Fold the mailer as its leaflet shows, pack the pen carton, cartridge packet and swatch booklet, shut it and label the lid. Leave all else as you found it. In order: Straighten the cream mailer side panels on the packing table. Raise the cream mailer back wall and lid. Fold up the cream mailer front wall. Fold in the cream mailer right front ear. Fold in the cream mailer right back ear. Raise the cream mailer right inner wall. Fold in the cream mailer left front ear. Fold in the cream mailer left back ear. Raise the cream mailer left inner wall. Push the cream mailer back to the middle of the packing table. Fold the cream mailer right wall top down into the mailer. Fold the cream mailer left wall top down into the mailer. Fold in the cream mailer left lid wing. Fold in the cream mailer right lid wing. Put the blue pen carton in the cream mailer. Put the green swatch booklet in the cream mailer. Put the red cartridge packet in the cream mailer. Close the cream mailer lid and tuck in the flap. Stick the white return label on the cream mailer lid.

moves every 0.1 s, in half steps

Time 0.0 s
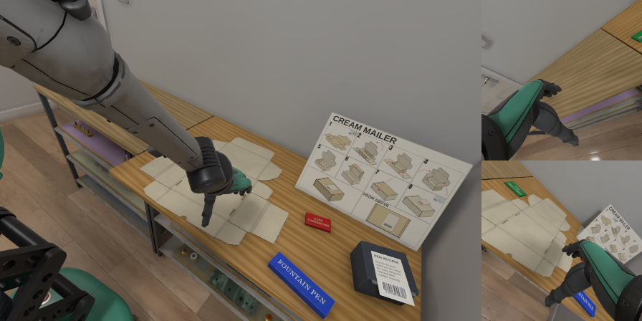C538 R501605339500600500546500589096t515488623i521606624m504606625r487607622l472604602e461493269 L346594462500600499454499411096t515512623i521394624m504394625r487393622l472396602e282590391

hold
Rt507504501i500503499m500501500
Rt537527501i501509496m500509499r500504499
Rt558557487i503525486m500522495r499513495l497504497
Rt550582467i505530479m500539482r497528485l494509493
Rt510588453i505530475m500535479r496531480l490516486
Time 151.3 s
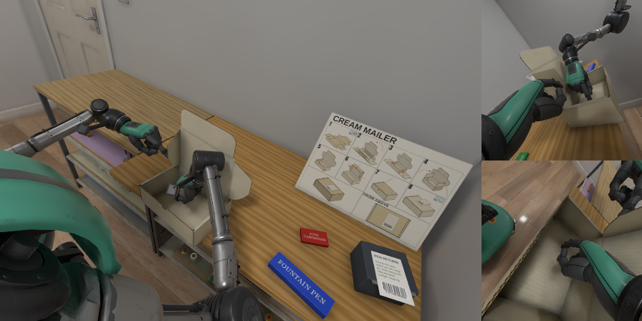C538 R482643368523597493426522564000t533578595i529610621m505540564r490538559l478538554e508601278 L448624395553581476421558521000t533422594i530390621m505460564r490463559l478463555e353612350

L527494488524462491500i500497499
L530496490525460494500i500497499
L533498493524460498500
L538498493523460503500
L540498500519464505500i499497499
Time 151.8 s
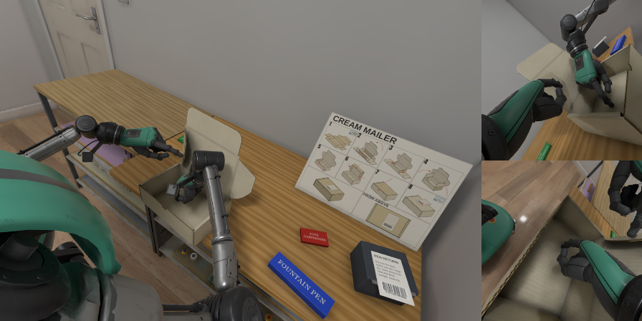C538 R482643368524597493426522564000t533578595i529610621m505540564r490538559l478538554e508601278 L457622393558579520419559503000t533422594i529390621m505460564r490463559l478463555e352616330

L540498510514472505500e533510473
Ri499500501 L532500517506482505500i499498499e525506497
L518502513
L496498492497500508500e489498504
L472488461488502519500e468492503
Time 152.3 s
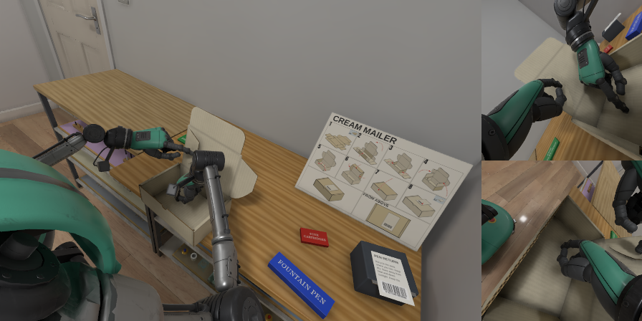C538 R482643368524597494426522564000t533578595i529610622m505540564r490538559l478538554e508601278 L462621394551580532417555495000t533422594i528389621m505460564r490463559l478463555e356617328

Ri499501500 L452482444481502525500i500499500
L441488442478502529500
R501524496 L435498450475508529500i500500501
R494506501i498500500 L431506462471516528500i500502501e465486519
R493476500i499501499 L441508475475516523500e473490525
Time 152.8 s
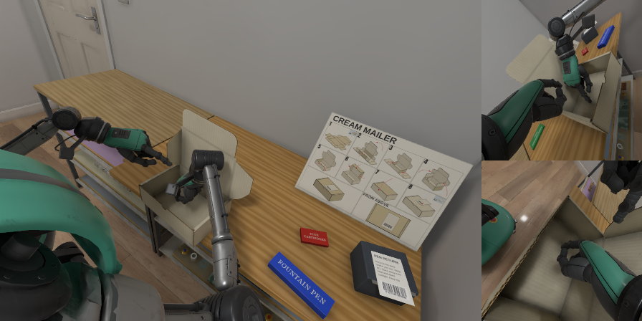C538 R482643368524597493427523564000t533578595i528610622m505540564r490538559l478538554e508601279 L448619380533593516407535492000t533422594i528388621m505460564r490463559l478463555e346613328

R503440492i500502499 L468504489486510512500e487494518
R518416476i501500499 L491500496495504504500
R534418458
R543426447i501499500
R547428445
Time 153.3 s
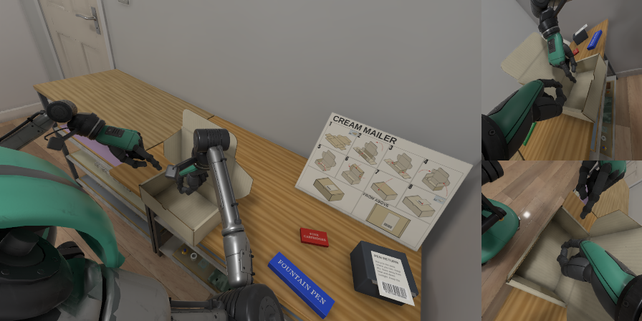C538 R488624360529595490428529564000t533578595i528610621m505540564r490538559l478538554e514596276 L442619377527596505404527495000t533422594i528390622m505460564r490463559l478463555e345613330

R557444448500500507500
R584474453503500525500
R604498456505500539500 L513502492501502508500
R612508455506502542500 L544506478504504528500
R610508458507502543500 L569510472507506543500e589520591
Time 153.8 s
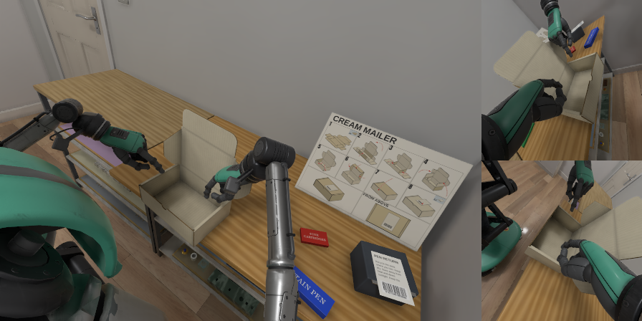C538 R509617347505600494424508564000t533578595i528610621m505540564r490538559l478538554e521591259 L445620375518598506402518497000t533422594i528390622m505460564r490463559l478463555e349614336

R607510458507502543500 L577510471511506548500e619516591
R605512467506500542500 L576512473510512546500e623504576
R601516484507500543500 L570520478509522537500
R584518509509500542500 L558524486508530529500
R556522532506502532500 L541526496504530518500
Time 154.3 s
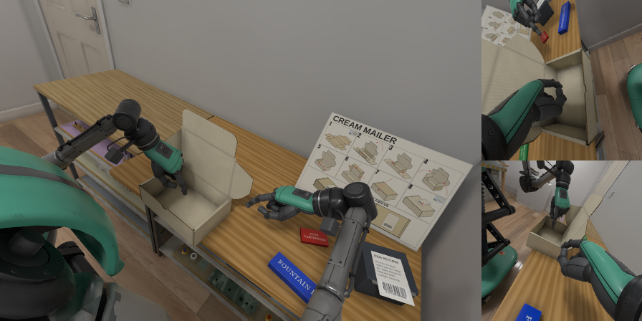C538 R535621342464593502429471564000t533578595i528610621m505540564r490538559l478538554e522589263 L463625369481597517403479513000t533422594i528390622m505460564r490463559l478463555e378614355

R535522549503500525500 L532524501500528510500
R523522555503500522500 L526526505500528507500
R488522562502500517500 L528536509500534507500
R456524564500500510500 L532550517498542506500
R462518544 L527558518496538502500
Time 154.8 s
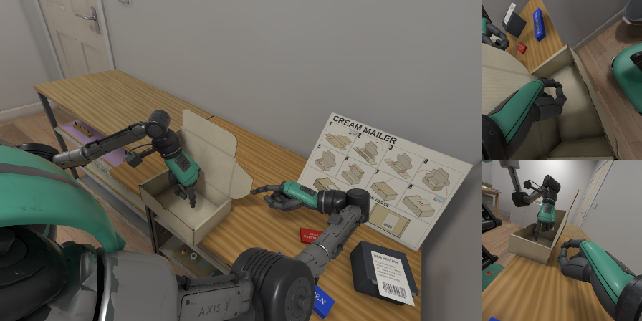C538 R537626355447584505436456563000t533578595i528610621m505540564r490538559l478538554e520584286 L471633371478595523412471538000t533422594i528390622m505460564r490463559l478463555e386611361

R485506516500500500500 L518560516494528501500
R497500500 L507548510497514500500
L498530506
L491528506
L490534507
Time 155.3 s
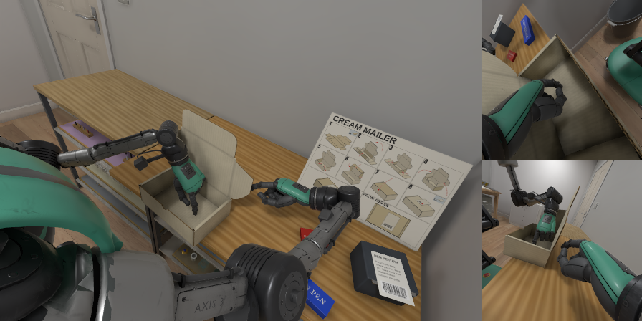C538 R533627359446584505436455563000t533578595i528610621m505540564r490538559l478538554e520585287 L474643374483596523420473554000t533422594i529390622m505460564r490463559l478463555e386610362

L491536508
hold
L493532502
Li499502501
R503502502
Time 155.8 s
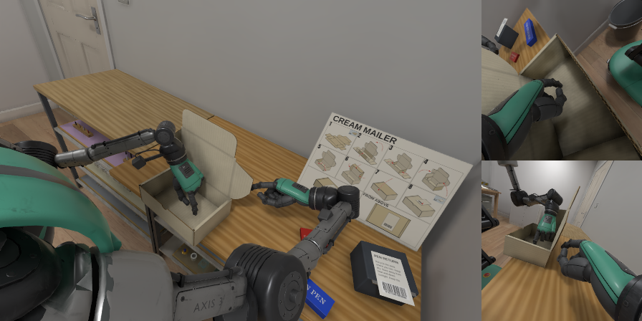C538 R532627359446584505436456563000t533578595i528610621m505540564r490538559l478538554e520585287 L474644374487597520419478555000t533422594i530389621m505460564r490463559l478463555e385611362

L494530501510498513500i498503501
R505502504
R506502505
Li498503501
hold
hold
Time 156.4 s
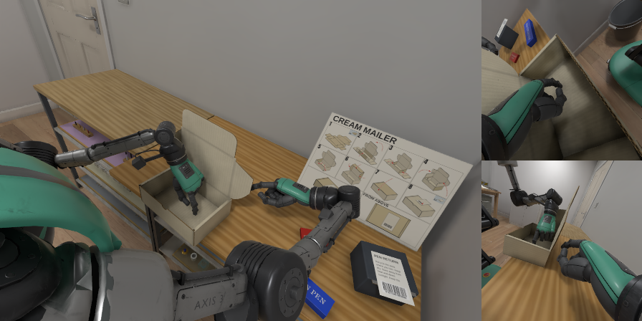C538 R533627359446584505436455563000t533578595i528610621m505540564r490538559l478538554e520584288 L474644374487597520420478555000t533422594i529390621m505460564r490463559l478463555e385611362

R491504486 Li498504502
R474506468
R467506460500502503500
R466504462504504505500
R462506464507506508500i501500500
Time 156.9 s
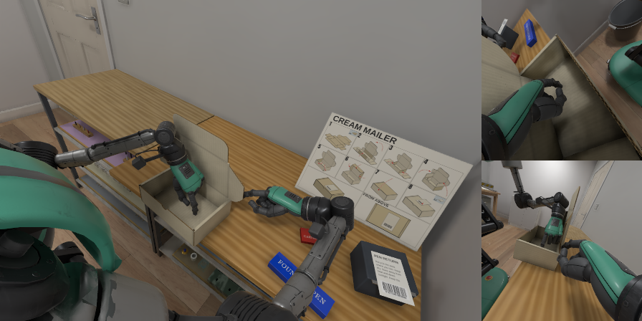C538 R525628350445583508439454564000t533578595i526609622m505540564r490538559l478538554e517594273 L474644374487597520420478555000t533422594i529390621m505460564r490463559l478463555e385611362

R457506467510508507500
R450500477516516505500
R447496487520522503500i504501499 L492530504
R466496495514514501500i504502499
Ri504503499 Li498504502
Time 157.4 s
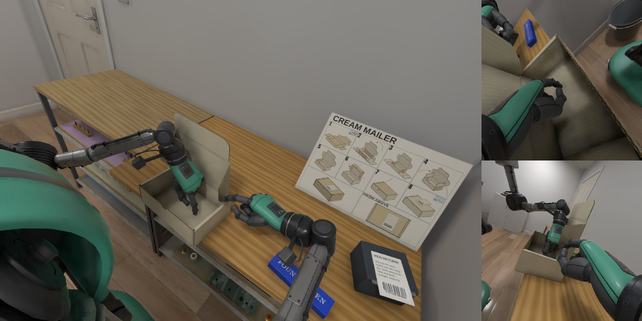C538 R515627346446580526448444565000t533578595i528608622m505540564r490538559l478538554e508603254 L474644374487597520420478555000t533422594i528390621m505460564r490463559l478463555e385611362

R501502506
Ri503502499
Ri502502499
R500500503500500500500
R488494506506514495500i501502499
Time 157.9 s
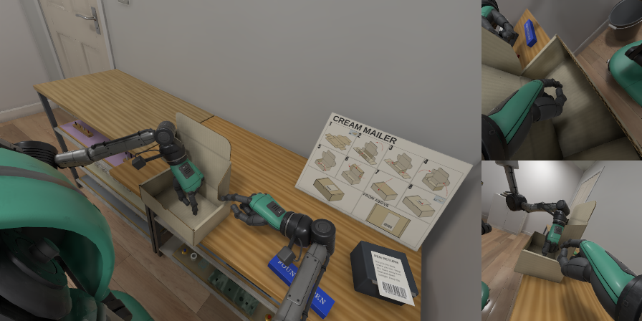C538 R514627346446580526449444565000t533578595i530609621m505540564r490538559l478538554e508603254 L474644374487597520420478555000t533422594i529390621m505460564r490463559l478463555e385611362

R473488512512530487500
R466484515517536485500i500503499 Li498504502
R471486515519538485500i499503499
R475490519519538482500e445514443
R477494520517538481500i499503499
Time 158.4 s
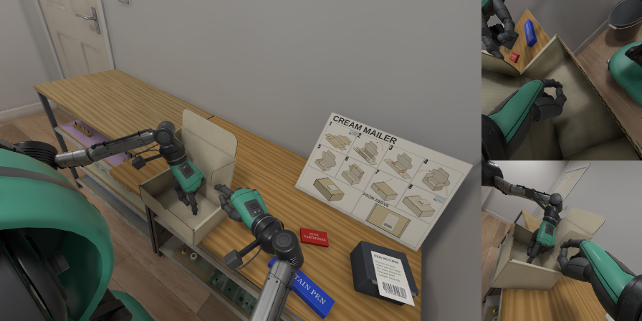C538 R507623351474580554464440572000t533578595i529609622m505540564r490538559l478538554e495608238 L474644374487597520420478555000t533422594i529390622m505460564r490463559l478463555e385611362

R480494523514538478500i500504499 Li498503501
R481496528510538477500i500504499
R482496534507538478500e446516492
R484496538504538478500i500503498e433524512 Li498504501
R494496541501532483500
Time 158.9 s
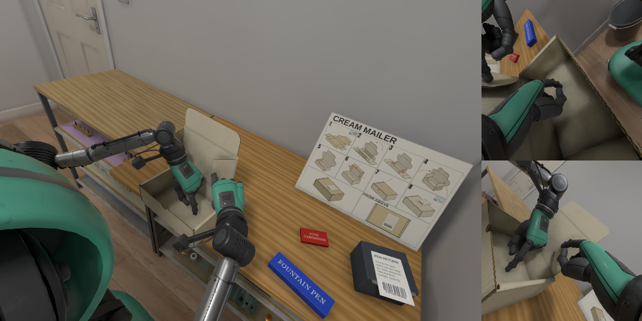C538 R503621359511578562478441578000t533578595i529611621m505540564r490538559l478538554e480612233 L474644374487597520420478555000t533422594i529390621m505460564r490463559l478463555e385611362

R504498541497524488500 Li499504502
R507500530496514495500i499501499 Li499505502
R504502511i499501500
R481494475489498504500i499501500
R456482439476496512500
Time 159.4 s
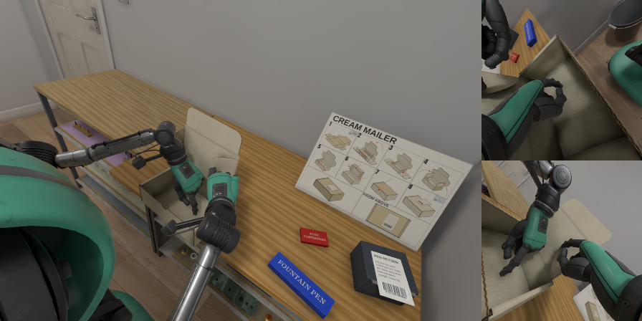C538 R501619359517581556483447583000t533578595i529612620m505540564r490538559l478538554e472615239 L474644374487597520420478555000t533422594i529390621m505460564r490463559l478463555e385611362

R454482415469494517500i499499500
R467492405468492519500i500499501e501476443
R501498406470492520500i500498501e517474448 Li498505502
R537498412471494521500e533474460
R561494423472504517500e538478473
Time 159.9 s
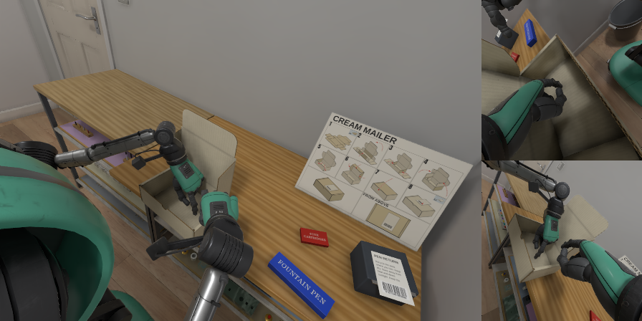C538 R498617335501593535486465593000t533578595i528610621m505540564r490538559l478538554e473609225 L474644374487597520419478555000t533422594i529390621m505460564r490463559l478463555e385611362

R574492436476516509500e533484483 Li498506502
R579490442476524502500e528488489
R581490443477528500500
R584490446478526503500
R582492449479522504500 Li498506503
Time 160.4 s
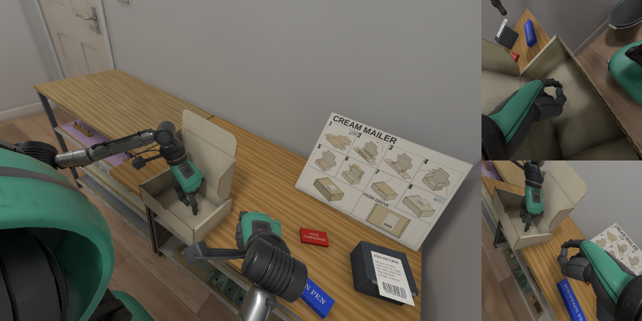C538 R520614316502599514509486599000t533578595i528610621m505540564r490538559l478538554e481605222 L474644374487597520420478555000t533422594i529390621m505460564r490463559l478463555e385611362

R558494466485514503500
R524498488
R507500500
Li499505502
L494530505i499505502
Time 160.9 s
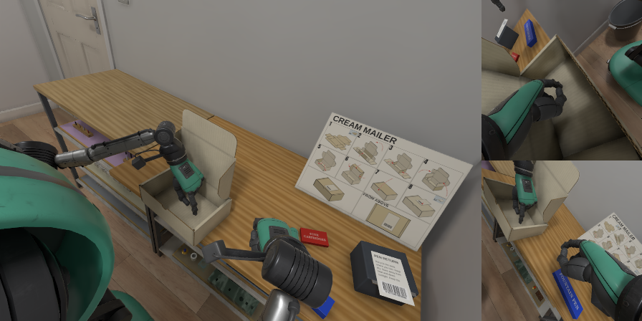C538 R525613313501600509513491599000t533578595i528610621m505540564r490538559l478538554e485604222 L474644374487597520420478555000t533422594i529390622m505460564r490463559l478463555e385611362

L497516500i499504502
L500496493510496513500
L495478486511478506500
L483464482510454497500i500502500
L474462488507442490500i501498498e469520461
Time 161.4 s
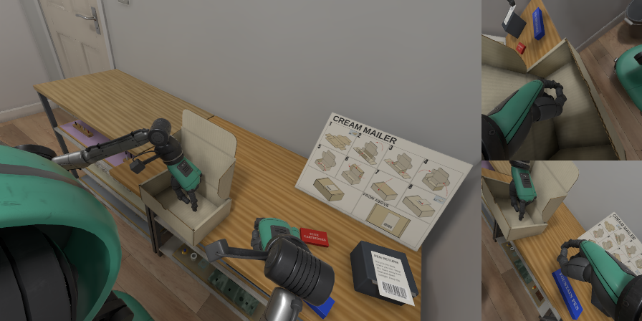C538 R526614313501600509513491599000t533578595i528610621m505540564r490538559l478538554e485604222 L473640372482596521412475540000t533422594i528394624m505460564r490463559l478463555e383612360

L474472498505440486500i501497498
L480488507508440483500
L486500512512442481500i500498499
L492512511513444480500i500499500
L498518509515444477500
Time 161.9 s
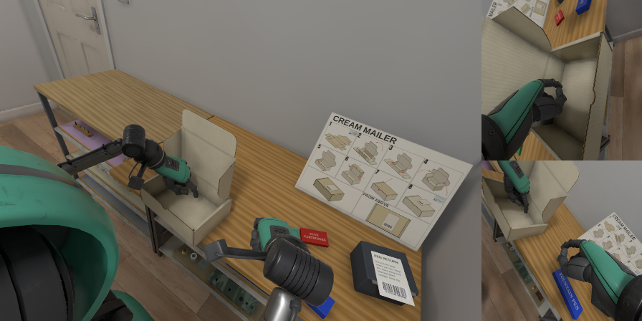C538 R525613313501600509513491599000t533578595i528610621m505540564r490538559l478538554e485604222 L468637373487597520402490485000t533422594i528390621m505460564r490463559l478463555e373617348

L507522510515452477500
L517522518514462478500e486502482
L523516525509476484500e501498508
L527510533505488494500e518498516
L529506537502496497500e527496518
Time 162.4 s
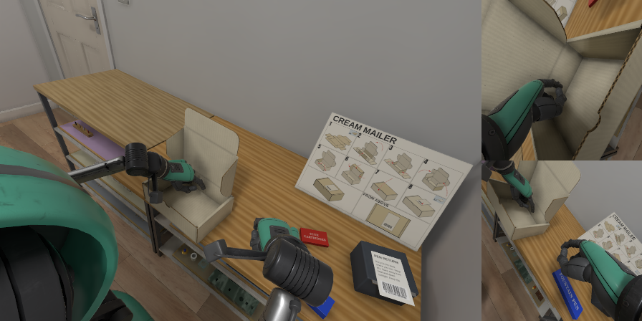C538 R525613313501600509513491599000t533578595i528610621m505540564r490538559l478538554e485604222 L474641380496596527411509455000t533422594i529391622m505460564r490463559l478463555e372618343

L531500539501500498500e526492532
L529500537e525488547
L529500537e526488542
L529500537
L528498536
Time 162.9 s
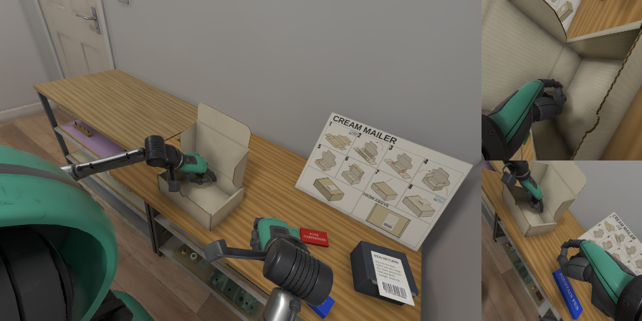C538 R525614313501600509513491599000t533578595i528610621m505540564r490538559l478538554e485604222 L482641391496596527411509456000t533422594i529391622m505460564r490463559l478463555e380615353

L506474509492498497500
L477444475485496496500
L457428457481496495500
L449426458481496495500
L437440484484496498500
